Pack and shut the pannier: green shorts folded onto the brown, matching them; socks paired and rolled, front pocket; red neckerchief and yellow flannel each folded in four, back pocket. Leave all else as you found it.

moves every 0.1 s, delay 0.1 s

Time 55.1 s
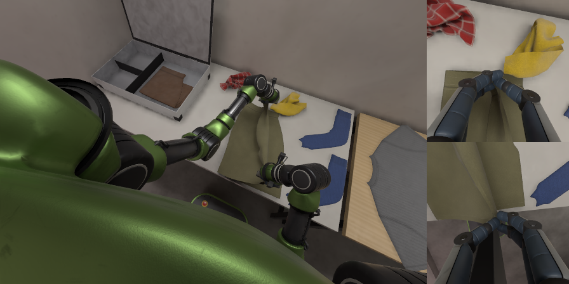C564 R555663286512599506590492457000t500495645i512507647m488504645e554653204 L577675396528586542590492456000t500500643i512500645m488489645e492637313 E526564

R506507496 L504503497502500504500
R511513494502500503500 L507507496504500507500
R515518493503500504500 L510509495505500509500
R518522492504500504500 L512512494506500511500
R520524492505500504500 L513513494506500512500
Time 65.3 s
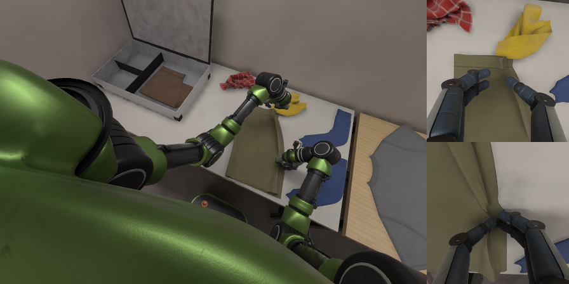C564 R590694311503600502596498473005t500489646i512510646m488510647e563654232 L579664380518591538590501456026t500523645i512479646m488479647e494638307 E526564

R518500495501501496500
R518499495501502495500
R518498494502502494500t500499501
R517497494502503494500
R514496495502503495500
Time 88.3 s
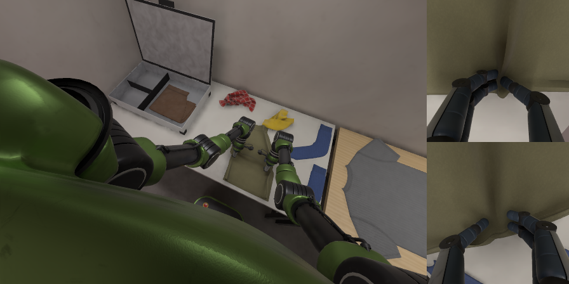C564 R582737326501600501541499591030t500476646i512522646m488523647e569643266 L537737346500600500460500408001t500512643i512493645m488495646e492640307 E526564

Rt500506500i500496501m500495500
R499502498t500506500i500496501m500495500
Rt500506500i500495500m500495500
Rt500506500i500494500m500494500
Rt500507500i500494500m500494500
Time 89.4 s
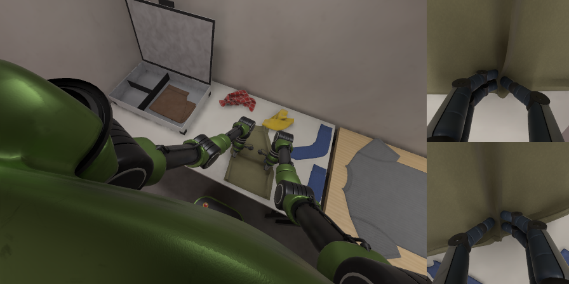C564 R582737326501600501541499591010t500486646i512513647m488513647e569643266 L537737346500600500460500408001t500512643i512493645m488495646e492640307 E526564

R499503497t500514494i500490496m500491496
Rt500524488i500482492m500483492
Rt500528483i500478489m500477489
Rt500526485i500480490m500479490
Rt500524486
hold
R499503497
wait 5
R500499497501500500500 L498499499501501499500
R500495497503500499500 L498494499503501499500
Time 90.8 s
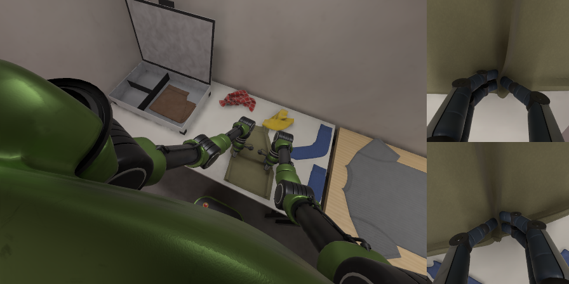C564 R582737326501600501541499591002t500492644i512510646m488511646e569643267 L537737346500600500460500408001t500512643i512493645m488495646e492640307 E526564

R500488497505500498500 L498487499505501498500
R500481497507501496500 L499480499507501497500
R500476497509501495500 L498475499508501496500
R500474496510501495500 L498473500509501495500
R500474497510500495500 L498474500509501495500
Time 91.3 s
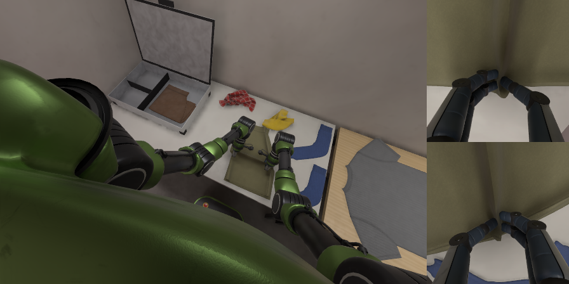C564 R582732325504600508542491590002t500492644i512510646m488510646e566648257 L536732346503600507459507409001t500512643i512493645m488495646e486645299 E526564

R500477497509500496500 L498477501508501496500
R501482499507500497500 L499482501506500497500
R501487499505500498500 L499487501505500498500
R501492499503500498500 L499492500
hold
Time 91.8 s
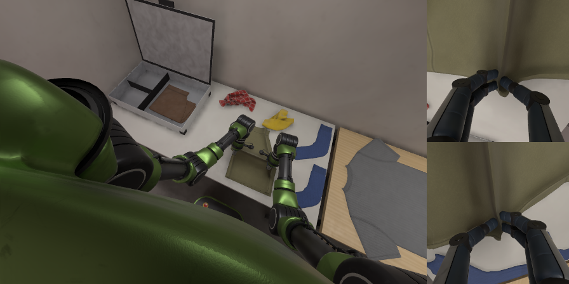C564 R582724325509598520541478589002t500492644i512510646m488510646e563651247 L537723347508598517459519411000t500512643i512493645m488495646e480650292 E526564

hold
R500499499
hold
hold
R501494500503500499500 L499494500503500499500
R501487500505500498500 L500488501506500497500
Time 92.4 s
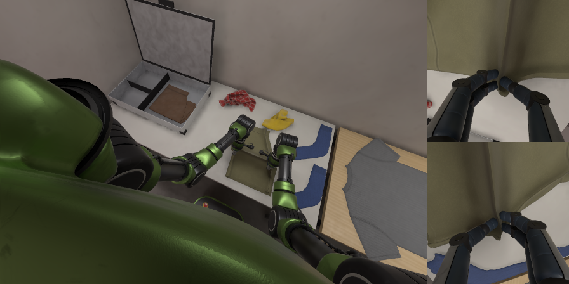C564 R582722325510597522541476588002t500492644i512510646m488510646e563652245 L536722347509598519459521411000t500512643i512493645m488495646e479650291 E526564

R501478501509501496500 L501479501510501495500
R500471501512501494500 L501472502513501494500
R501466503515501493500 L502466503516501493500
R501463505516501492500 L503463505517501492500
R502461506516501492500 L503462506518501491500
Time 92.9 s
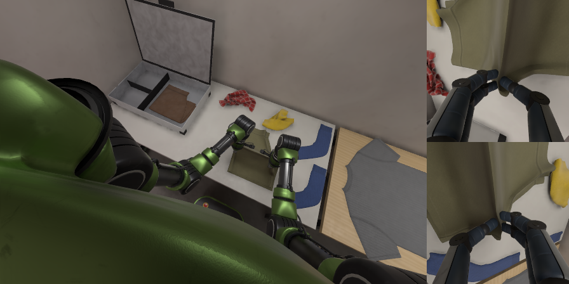C564 R583713327517592535539461583002t500492643i512511646m488510646e561653239 L537713348516593534460537416000t500511643i512493645m488495646e474652285 E526564

R503461508516501492500 L504461507517501491500
R504460509515500493500 L504461508515500493500
R505460509513500494500 L505460510513500494500
R505460510511500495500 L505461511511500495500
R506461511510500495500i500479490 L506461512510500495500
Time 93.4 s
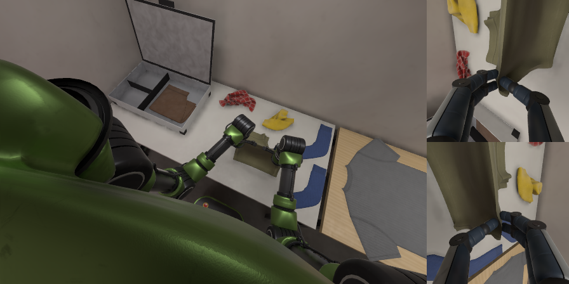C564 R585695331526580554535440572002t500492643i512511646m488510646e559655231 L540695353526580554465560428000t500511643i512493645m488495646e468654279 E526564

R506461513509500495500 L506461512510500495500
R507461514510500495500 L507461513510500495500
R507462515510500495500 L507462514510500495500
R508464515510500495500 L507463516510500495500
R508465516509500495500 L507465516510500496500
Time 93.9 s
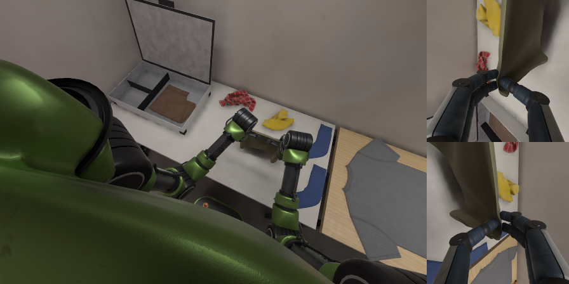C564 R588681337530571563531430564001t500492643i512511646m488510646e559655232 L543681358531571563469570436000t500511643i512493645m488495646e469654280 E526564

R508466517509500496500 L508466517509500496500
R509467518507500496500 L509467519507500497500
R510468520506500497500 L510468520506500497500
R511468521505500497500 L510469521505500497500
R511470522505500498500 L510469522505500497500
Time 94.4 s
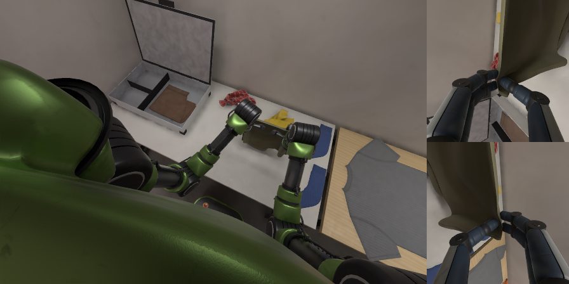C564 R591667345534562571527422556001t500493643i512511646m488510646e560654238 L547667367534563570473578444000t500511643i512493645m488495646e473653283 E526564

R511470523505500498500 L511470524505500498500
R512470525505500498500 L511470525505499498500
R513471526505500497500 L513471526505499498500
R513472527505500497500 L513472527505500498500
R514473528504500497500 L514473528505500498500
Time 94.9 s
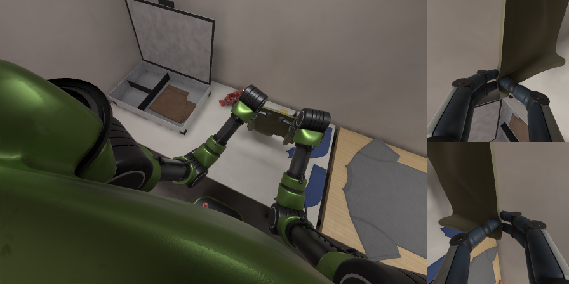C564 R597654357536556575524417551001t500493643i512511646m488511646e564650250 L552654378536556575476583449000t500511643i512494645m488495646e481649292 E526564

R514473529504500498500 L513474529505500498500
R514476528504501498500 L513477528504500498500
R512479525504500498500 L512480525504500498500
R510484520504500498500 L510484520503500498500
R507488514 L507487514
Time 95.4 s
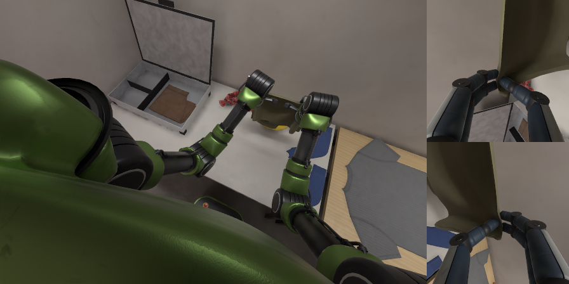C564 R603645368537551577522414546001t500493643i512511646m488511646e567646261 L558645389537551578478586454000t500511643i512494645m488495646e488644300 E526564

R504492507 L503492508
hold
hold
hold
R499499499
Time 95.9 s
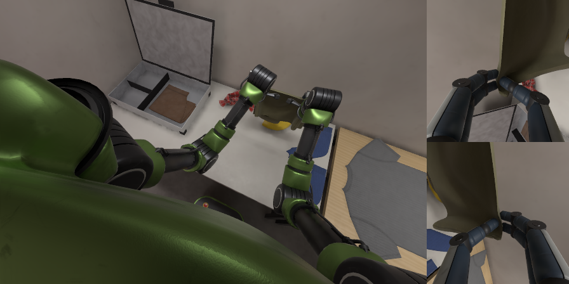C564 R604643370537550578522413545001t500493643i512511646m488511646e567645263 L559643392537550578478586455000t500511643i512494645m488495646e489643302 E526564

L499499499
hold
hold
hold
hold
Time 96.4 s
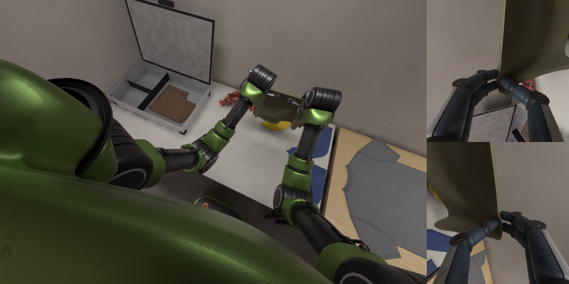C564 R604643370537550578522413545001t500493643i512511646m488511646e567645263 L559643392537550578478586455000t500511643i512494645m488495646e489643302 E526564

hold
hold
hold
hold
hold
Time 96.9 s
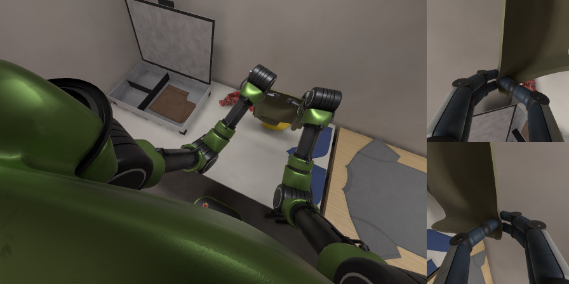C564 R604643370537550578521413545001t500493643i512511646m488511646e567645263 L559643392537550578478586455000t500511643i512494645m488495646e489643302 E526564

hold
hold
hold
hold
hold
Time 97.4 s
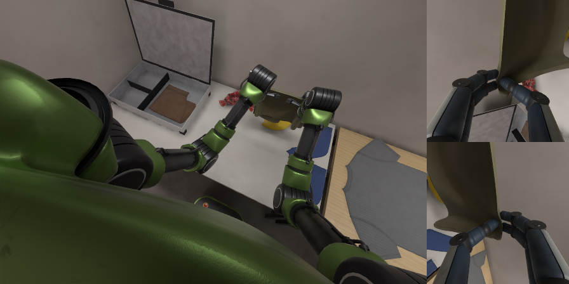C564 R604643370537550578522413545001t500493643i512511646m488511646e567645263 L559643392537550578478586455000t500511643i512494645m488495646e489643302 E526564

hold
hold
hold
hold
hold
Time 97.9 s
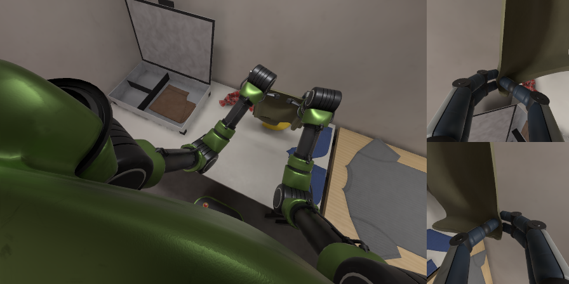C564 R604643370537550578522413545001t500493643i512511646m488511646e567645263 L559643392537550578478586455000t500511643i512494645m488495646e489643302 E526564

hold
hold
hold
hold
hold
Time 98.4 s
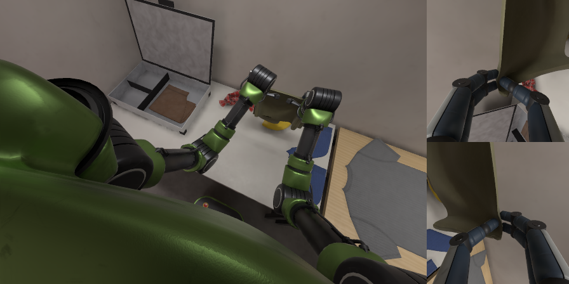C564 R604643370537550578521413545001t500493643i512511646m488511646e567645263 L559643392537550578478586455000t500511643i512494645m488495646e489643302 E526564

hold
hold
hold
hold
hold
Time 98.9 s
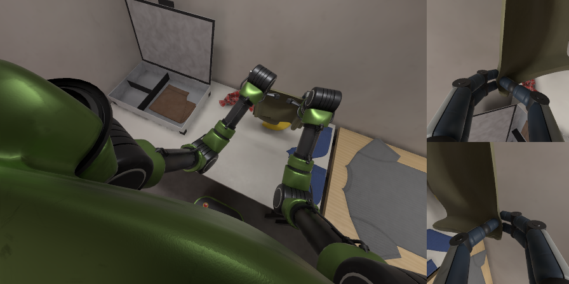C564 R604643370537550578522413545001t500493643i512511646m488511646e567645263 L559643392537550578478586455000t500511643i512494645m488495646e489643302 E526564

hold
hold
hold
hold
hold
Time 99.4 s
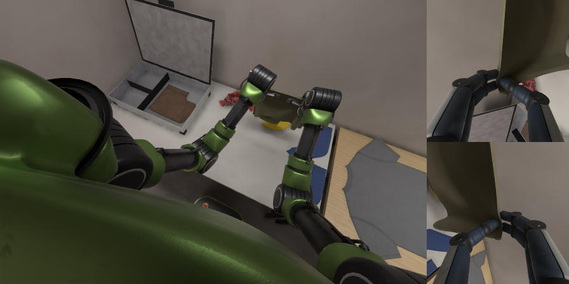C564 R604643370537550578521413545001t500493643i512511646m488511646e567645263 L559643392537550578478586455000t500511643i512494645m488495646e489643302 E526564

hold
hold
hold
B500502500
B500507500
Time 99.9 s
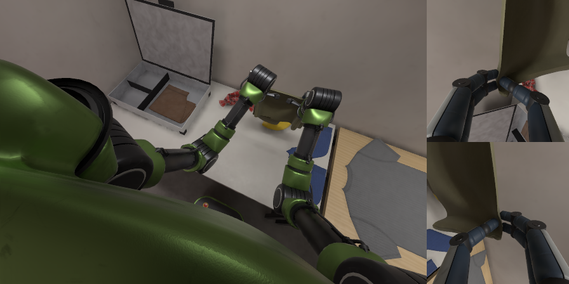C564 R604643370537550578522413545001t500493643i512511646m488511646e567645263 L559643392537550578478586455000t500511643i512494645m488495646e489643302 E526564

B500514500
B500522500
B500528500
B500534501
B500540501
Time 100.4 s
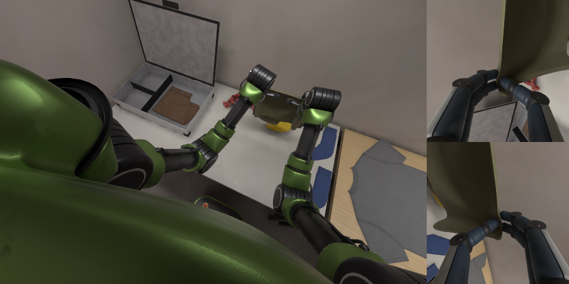C564 R603643371537550578522413545001t500493643i512511646m488511646e568645263 L558643392537550578478586455000t500511643i512494645m488495646e490643302 E526564

B500545500
B500550500
B500555501
B500559501
B500563500
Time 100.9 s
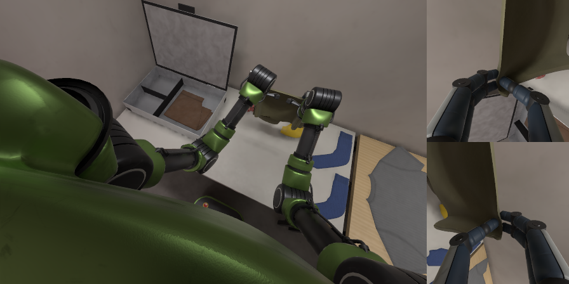C564 R603643370537550578522413545001t500493643i512511646m488511646e567645263 L558643392537550578478586455000t500511643i512494645m488495646e488643303 E526564

B500566500
B500569501
B500571501
B500573501
B500573500
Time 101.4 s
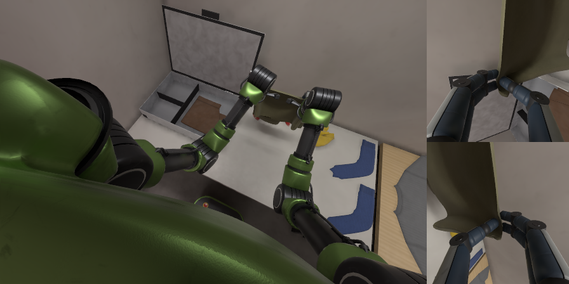C564 R604643370537550578522413545001t500493643i512511646m488511646e571645261 L559643392537550578478586455000t500511643i512494645m488495646e492643301 E526564

B500573501
B500573501
B500573501
B500571500
B500568501
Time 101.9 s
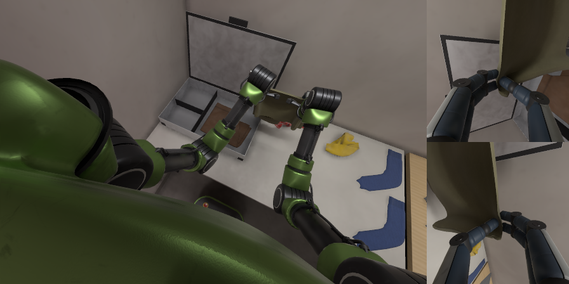C564 R604643370538550578521413545001t500493643i512511646m488511646e568645263 L559643392537550578478586455000t500511643i512494645m488495646e489643302 E526564

B500565501
B500562501
B500559500
B500554500
B500549500
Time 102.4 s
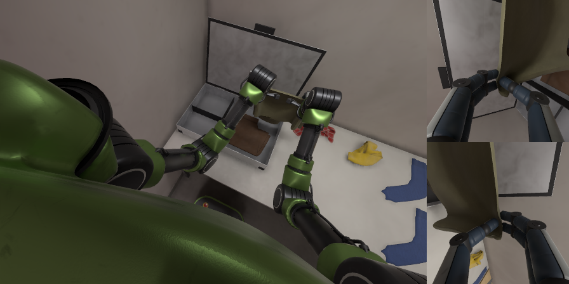C564 R604643370538550578521413545001t500493643i512511646m488511646e571645261 L559643392538550578478586455000t500511643i512494645m488495646e492643301 E526564

B500544501
B500539501
B500533500
B500526500
B500520500
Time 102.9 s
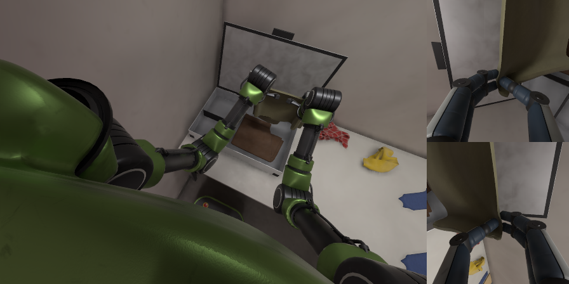C564 R604643370538550578521413545001t500493643i512511646m488511646e569645262 L559644392538550578478586454000t500511643i512494645m488495646e490643302 E526564

B500513500
B500506500
hold
hold
hold
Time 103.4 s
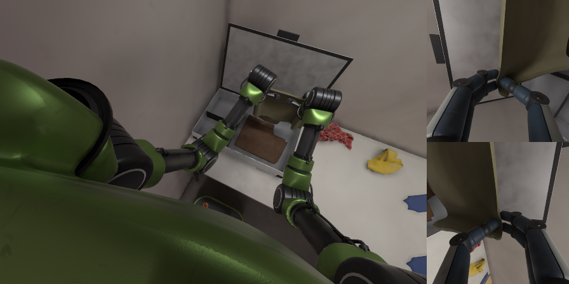C564 R604643370538550578521413545001t500493643i512511646m488511646e568645263 L559643392538550578478586455000t500511643i512494645m488495646e490643302 E526564

hold
hold
hold
hold
hold
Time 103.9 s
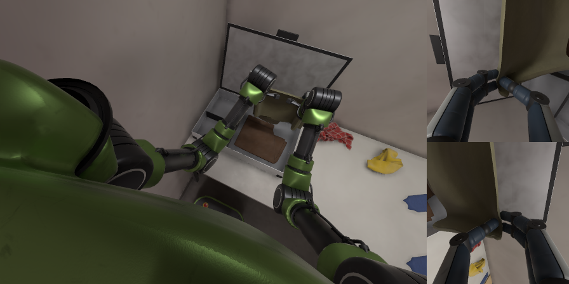C564 R604643370538550578521413545001t500493643i512511646m488511646e568645263 L559643392537550578478586455000t500511643i512494645m488495646e489643302 E526564

hold
hold
hold
R501499503 L501499503500500500500
R504500508499500500500 L504500508499500500500
R508501514498500501500 L508501515498500501500
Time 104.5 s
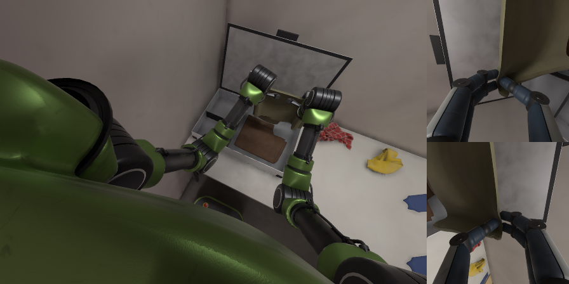C564 R604643371538550578521413545001t500493643i512511646m488511646e568644264 L559643392537550578478586455000t500511643i512494645m488495646e490642303 E526564

R511503519497501502500 L511503520497500502500
R512505522497501502500 L513505524497501502500
R513508524497501502500 L513507525497501502500
R512510523496500502500 L513509524497501502500
R512510521496500502500 L512510521497500502500
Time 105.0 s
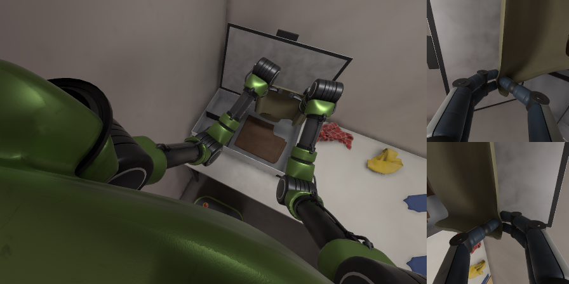C564 R608646379537554575524416549001t500493643i512511646m488511646e571639272 L564646401537555575476584451000t500511643i512494645m488495646e495636310 E526564

R510511519496500502500 L510511519496500502500
R509513518496501502500 L509512518496500501500
R508516517496500502500 L508515518496501502500
R508518517496500502500 L508518517495501502500
R508522516495500503500 L508521516495500503500
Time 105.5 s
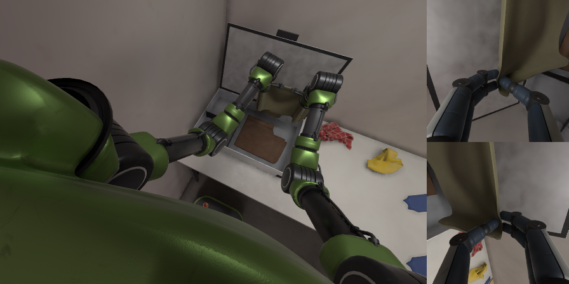C564 R613652388536560572527420554001t500493643i512511646m488510646e574633279 L568652410535560572473580447000t500511643i512494645m488495646e499630317 E526564

R508524515495500503500 L507524515495500502500
R506526512495500503500 L506526512495500503500
R505527509495500502500 L504527509495500502500
R502526503495500502500 L502526504495500502500
R499525498495500502500 L498526499495500502500
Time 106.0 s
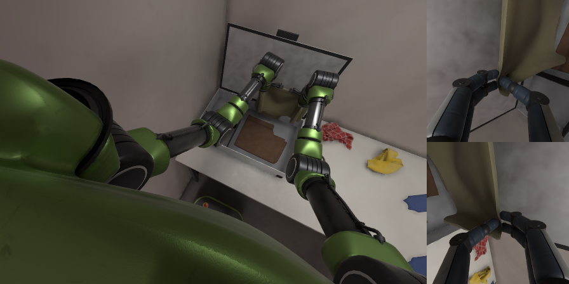C564 R615662393533566568529425559001t500493643i512511646m488510646e576628284 L571662415533566568471575441000t500511643i512494645m488495646e502624322 E526564

R495524491496500502500 L495524492496500502500
R493524487497500502500 L492524486496500502500
R491524483497500502500 L491524482497500502500
R491523481497500502500 L490523481497500502500t500480489
R490521480496500502500 L490522481497500502500
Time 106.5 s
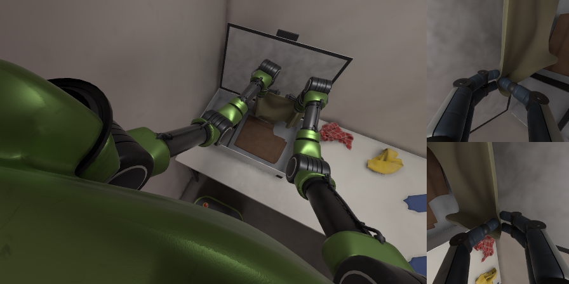C564 R614674390531571563532429563001t500493643i512511646m488510646e576630282 L569674412531571563468570436000t500510642i512495645m488495646e501626321 E526564

R490521480496500502500 L490521481496500502500
R490520481496500502500 L490520481496500502500
R490520480496500502500 L489520480496500502500
R490519480496500502500 L489519480496500502500
R489519479496500502500 L489519479496500502500
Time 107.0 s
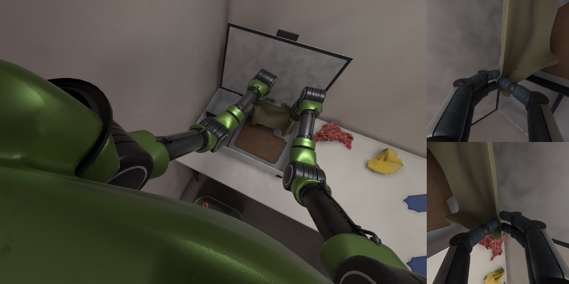C564 R611682383529575560533433567001t500493643i512511646m488510646e574633279 L566682405529575560467566433000t500510642i512495645m488495646e499629317 E526564

R489518479496500502500 L489518479496500502500
R489519478496500502500 L489519478496500502500
R489519479496500502500 L489518479496500502500
R489519479495500502500 L489520479495500502500
R489518479495500502500 L489519479495500502500
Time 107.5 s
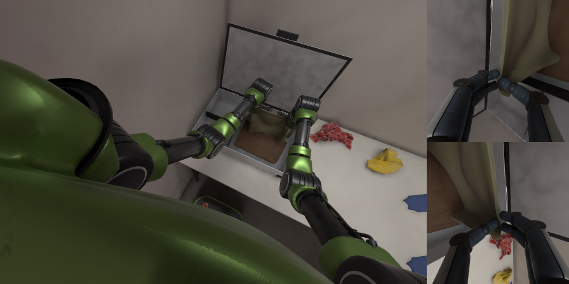C564 R606691374527579555535439571001t500492643i512511646m488510646e572639272 L561691396527579555465561429000t500510642i512495645m488496646e495635312 E526564

R489519479495500502500 L489520479495500502500
R490520479496500502500 L489519480496500502500
R490519480496500502500 L489519480496500502500
R491518481496500502500 L490517481496500502500
R491515483496500502500 L491516483496500502500
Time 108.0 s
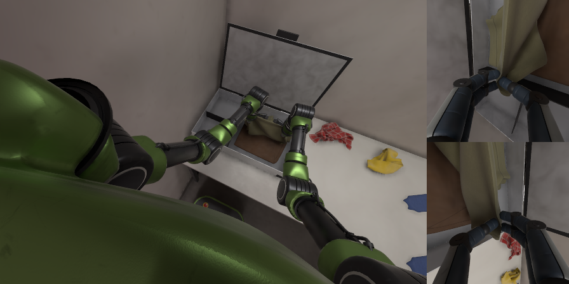C564 R602699367525583550537444574001t500492643i512511646m488510646e570641268 L558699389525583550463556426000t500510642i512495645m488496646e493638309 E526564

R493513486497500502500 L492513487
R495509490 L494509490498500501500
R497505494499500501500
hold
hold
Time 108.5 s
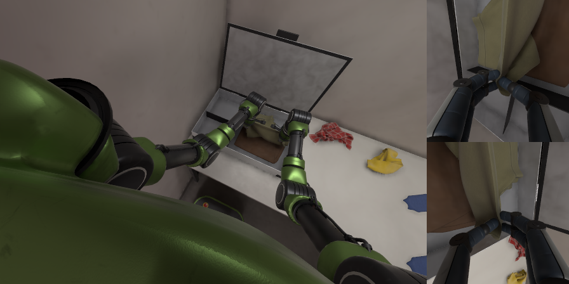C564 R600704362523585547538448576001t500492643i512511646m488510646e569643266 L555704384523585547462552423000t500510642i512495645m488496646e491640307 E526564

L499500499
hold
hold
hold
R497499495 L497499495
R495499491499500500500 L494499491499500501500
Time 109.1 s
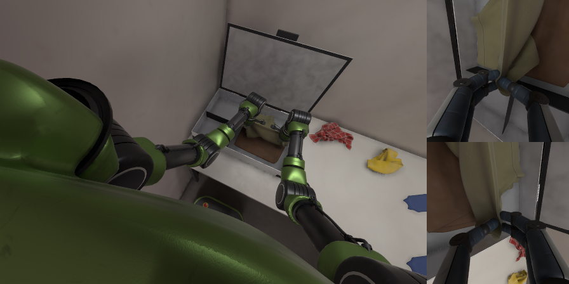C564 R600704361523586547538448577001t500492643i512511646m488510646e569643266 L555704383523585547462552423000t500510642i512495645m488496646e491640307 E526564

R492501486 L491500486
R490502482498500500500 L489502483498500501500
R488504480498500501500 L488504480498500501500
R488506478497500501500 L487506479498500501500
R489507480497500501500 L488508480497500501500
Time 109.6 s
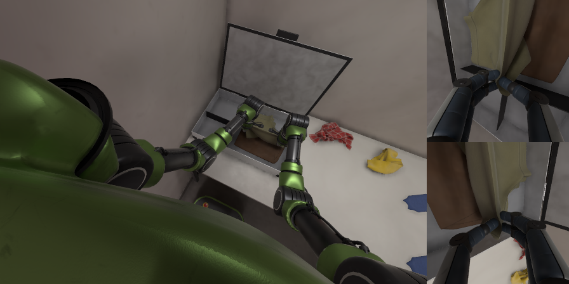C564 R596706355522587544539450578001t500492643i512511646m488510646e567646260 L551706377522587544462549422000t500510642i512495645m488496646e487644302 E526564

R489510480497500501500 L489511481497500501500
R490513482497500502500 L490515482496500502500
R491518483496500502500 L491517483497500502500
R492520484496500502500 L492520484496500502500
R493522485496500502500 L492521485496500502500
